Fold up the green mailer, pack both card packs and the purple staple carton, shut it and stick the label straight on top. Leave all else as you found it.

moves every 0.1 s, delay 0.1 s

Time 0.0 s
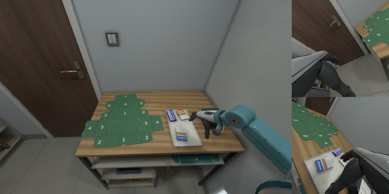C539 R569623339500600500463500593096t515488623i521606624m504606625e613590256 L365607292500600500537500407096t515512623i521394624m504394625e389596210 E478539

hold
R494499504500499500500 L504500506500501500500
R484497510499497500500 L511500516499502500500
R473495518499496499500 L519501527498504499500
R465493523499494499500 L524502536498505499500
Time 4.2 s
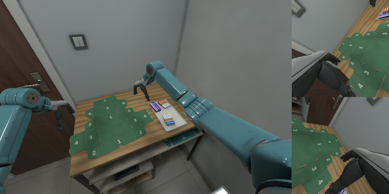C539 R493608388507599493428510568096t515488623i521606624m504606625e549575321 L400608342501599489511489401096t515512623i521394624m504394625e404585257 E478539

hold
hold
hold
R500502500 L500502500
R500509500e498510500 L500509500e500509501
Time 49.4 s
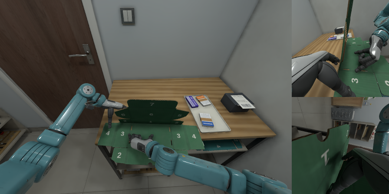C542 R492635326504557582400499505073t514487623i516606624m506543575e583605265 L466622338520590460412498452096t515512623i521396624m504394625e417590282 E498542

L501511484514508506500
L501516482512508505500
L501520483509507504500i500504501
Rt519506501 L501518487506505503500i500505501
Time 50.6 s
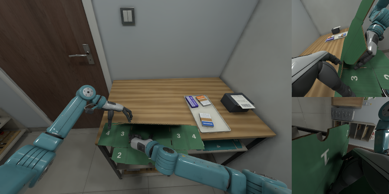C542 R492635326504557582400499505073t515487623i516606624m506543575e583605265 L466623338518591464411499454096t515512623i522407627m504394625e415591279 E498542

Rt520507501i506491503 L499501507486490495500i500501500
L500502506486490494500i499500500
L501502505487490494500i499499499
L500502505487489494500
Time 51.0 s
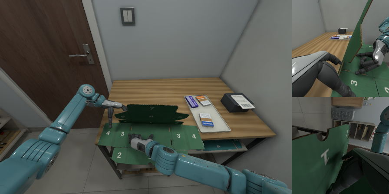C542 R492635326504557582400500505073t515487623i516607623m506543575e583605265 L466622340531580449418496443096t515512623i522406627m504394625e418589283 E498542

Rt520508502 L501503505487488494500i499498499
Ri505490504 L501504505488488493500
L502505504490487493500
L502505505492486493500i499501500
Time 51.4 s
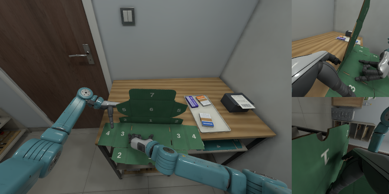C542 R492635326504557582400500505072t515487623i516607623m506543575e583604265 L467623341547567443428492431096t515512623i521404626m504394625e419589284 E498542

Rt520508502 L503506504493485493500i499502501
L503507504493485493500
Rt519508502 L501508504493484493500i500502501
Ri505489504 L496508503497486497500
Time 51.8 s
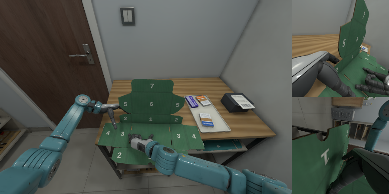C542 R492635326504557582400500505072t515487623i515606623m506543575e583605265 L469624343566555448444490418096t515512623i520405627m504394625e419594279 E498542

L487510501501489503500i501497500
L479511499505494509500i501493499
Rt518509502 L474511497508498513500i501490497
L474510497509500514500i500493498
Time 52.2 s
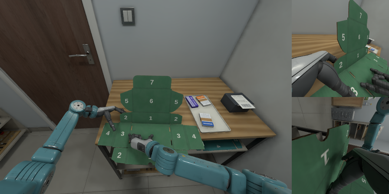C542 R492635326504557582400500505072t515487623i515605624m506543575e583605265 L463628343568561459456490411096t515512623i521400626m504394625e415598271 E498542

Rt519509501 L478508497508500512500
Ri505491503 L485506498505500508500
hold
Rt521510501 L498502501
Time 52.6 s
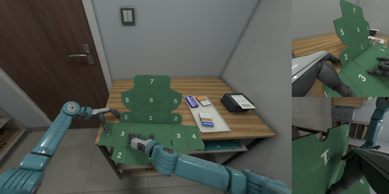C542 R492635326504557582400500505072t515487622i515604624m506543575e583605265 L455631342558574466457492410096t515512623i521395624m505394625e409599267 E498542

Rt522510502
Rt520510502i505493503
Rt520510502 Lm498500501
Rt522510501i505494502 Lm499500500
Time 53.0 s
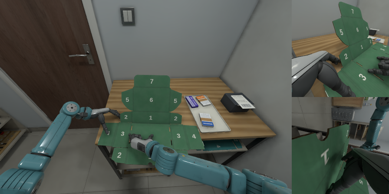C542 R492635326503557582400500504071t515487623i515604624m506543575e583604265 L454632342558574466457493410096t515512623i521395624m505393625e409599266 E498542

Li499499500m499506500
Rt523509501 Li497500500m499530495
Li496500500m500554476
Rt522509502i505493503 Li496500500m501553459
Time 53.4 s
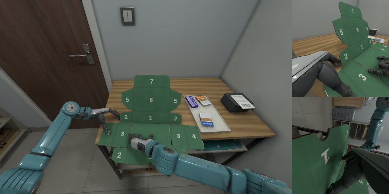C542 R492635326504556582400500504071t515488623i515605624m506543575e583604265 L454632342558574466457492410094t515512623i519394624m504413623e409599266 E498542

Rt521509502 Li497500500m502531457
Rt518509502 Lm501510473
Rt518509502 Lm501502489
Rt518509502i506494502 Lm500501496
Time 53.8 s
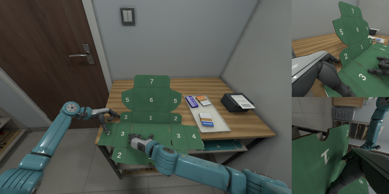C542 R492635326504557582400500505071t515488623i515605624m506543575e583604265 L454632342558574466457492410072t515512623i516395624m506456577e409599266 E498542

L499501501m500500498
R503512500 L494502499500502500500m500500499
R503509500 L488505496500504500500
R502506500 L485506495500504500500
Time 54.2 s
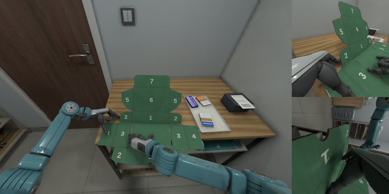C542 R493635325504557582400500505071t515489623i516606623m506543575e583604265 L453632341558574465456492411071t515512623i515396624m506456574e409599266 E498542

R502504500t518507501 L487507493500503500500
Rt516507501 L492506491500502500500
R501506499t514506501 L497504490
R501506498498500501500t512505501 L499502491
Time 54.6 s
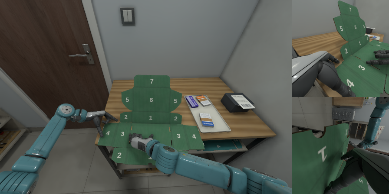C542 R493634326505557582400501505069t519490624i519604624m506543575e583604266 L448634338556574463452493412072t515512623i516395624m506456574e406599265 E498542

R501506498498499501500t512504501i502493502 L500502493499498501500
R501506497499497501500t511504501i501492502 L499502493499496501500
R502507496499496501500t510504501i501492502 L499502491500496500500
R503507496499496500500t509504501i501492502 L499502490500496500500i499500500
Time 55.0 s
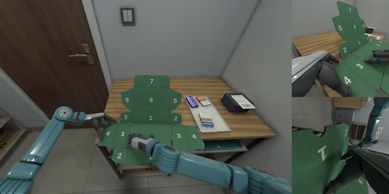C542 R493634325502558582400500502069t520489624i519603625m506543575e584603266 L448634335557574465455493411072t515512623i516394624m506456574e405600260 E498542

R503506498498495500500t508504501i500491502 L499502490499495500500i498500500
R502506498498496501500i500491502 L499501492499496500500
R502507499499497501500t506504501i499490502 L499501495499497500500i498502501
R502509499t505505501 L499499503
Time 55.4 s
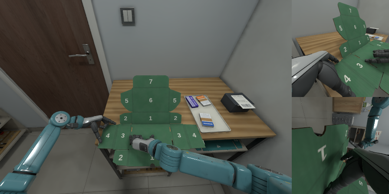C542 R493634324498558581400501497070t519487623i518601625m506543575e587601267 L448634331559574469460493408073t515512623i515392623m506456574e403602254 E498542

R502512500i499490502 L499497510i499504501
R502514501t505507502 L500495514i499503501
R503515501i501490502 L500496513i500501500
R503514502t508509503i503491502 L500498509i501499500
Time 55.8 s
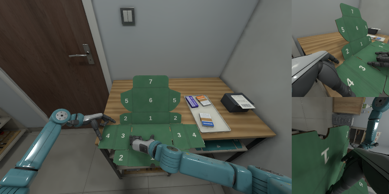C542 R493635324496557582400500495071t514485622i513599625m506543575e587602267 L447633335560574469461492408071t515512623i514395624m506456574e403601257 E498542

hold
Rt511510503i505491502
Rt512511504i506491503
Rt512512504
Rt513512504i507491502
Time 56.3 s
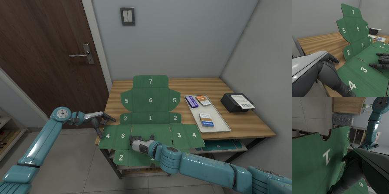C542 R493636324496557582400500496071t513485622i512598625m506543575e587602266 L447632336560574469461492408072t515512623i515394624m506456574e404601259 E498542

Rt512512504i507492502
Rt513513504i508492502
L500502502
Rt513513504
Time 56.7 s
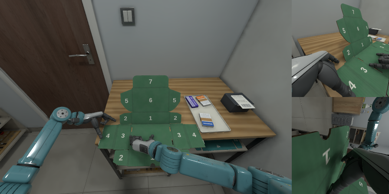C542 R493635324496557582400499496070t514486622i514599625m506543575e587602266 L447632336560574469461492408072t515512623i515394624m506456574e404601259 E498542

Rt513514504
Ri507491502
hold
Rt513514504
Rt513515504
Ri507490503
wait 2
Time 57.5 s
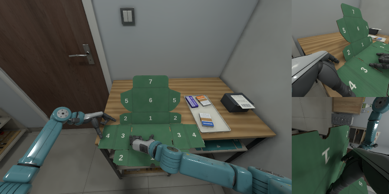C542 R493635324496557582400499496069t515487623i515599625m506543575e587602266 L447633336560574469461492408072t515512623i515394624m506456574e404601259 E498542

Rt513515503
Ri507491502
Rt514516503
hold
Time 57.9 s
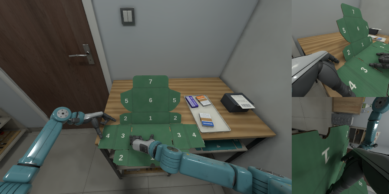C542 R493635324496557582400499496069t514487623i515599626m506543575e587602266 L447633336560574469461492408072t515512623i515394624m506456574e404601259 E498542

hold
Ri507491502
hold
Rt515515503
Rt515515504
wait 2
Ri506490502
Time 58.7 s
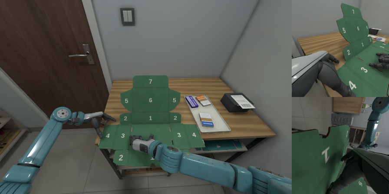C542 R493635324496557582400499496068t515489623i516599625m506543575e587602267 L447633336560574469461492408072t515512623i515394624m506456574e404601259 E498542

hold
Rt515513503
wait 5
Rt515513503
hold
Ri505491503
hold
hold
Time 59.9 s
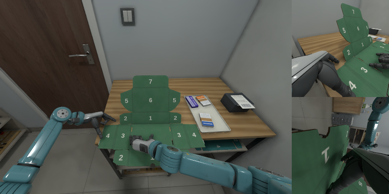C542 R493635324496557582400499495068t515488623i516599626m506543575e587602267 L447633336560574469461492408072t515512623i515394624m506456574e404601259 E498542

Ri505491502
Ri505492502
Rt515512502i505493501 L503501502
Rt516512502 L514502504500502500500
Ri505493501 L524502504500504501500
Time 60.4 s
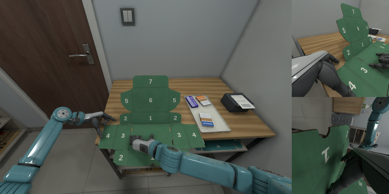C542 R493635324496557582400500495068t515488623i516599625m506543575e587602267 L448633337559574469461492408072t515512623i515394624m506456574e404601259 E498542

Ri505493502 L526501499502505503500
Rt516512503i505492502 L521497493504506505500
L512494487506507509500
Ri505491503 L506491485509508511500
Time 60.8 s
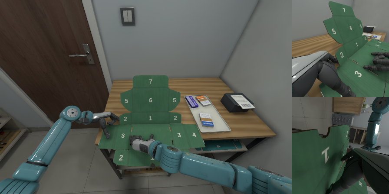C542 R493635324496557582400500495068t515488623i516599625m506543575e587602267 L458632335553578467454494411072t515512623i515394624m506456574e407602261 E498542

R503515501i505491502 L505490485510509512500
Ri505491502 L507491487510509512500
L508492490511510511500
L509494492511511510500
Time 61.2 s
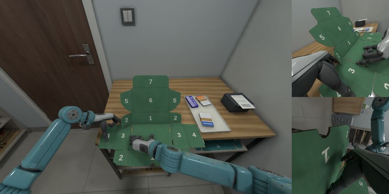C542 R493635324496557582400500495068t515488623i516599625m506543575e587602267 L459628329534591475445498417072t515512623i515394624m506456574e404602257 E498542

Rt517512502 L510495495510511510500
L511496497509512510500
L512497499509512510500
L513498500509512510500
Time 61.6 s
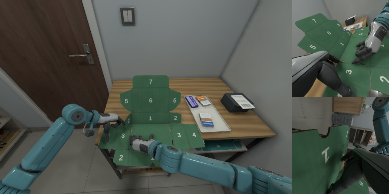C542 R493635324496557582400500495068t515488623i516599625m506543575e587602267 L463626327517597484432500427072t515512623i515394624m506456574e403601258 E498542

L515498502510512509500i501500500
L517500503511512509500
Rt517511502 L521503506512510510500
Rt517510502 L523505509512508510500
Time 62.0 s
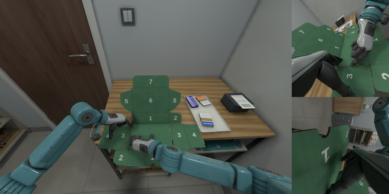C542 R493635324496557582400500495068t515488623i516599625m506543575e587602267 L469626328501600498420500439071t515512623i515396624m506456574e405600262 E498542

Rt516509502 L521506511512507508500
L516507511510505506500i501498499
Rt516508502 L509505507506503503500
L500502502500500500500i501497499
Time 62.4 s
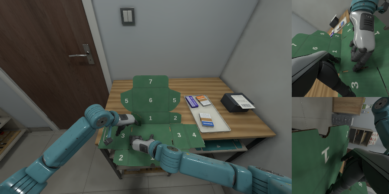C542 R493635324496557582400500495069t515487623i516598625m506543575e587602267 L476628332491599514416500446071t515512623i516396624m506456574e411601266 E498542

L490497496494497496500
Rt517508501 L482495492490494493500
L478495492488493491500i499500500
L479497494487492491500
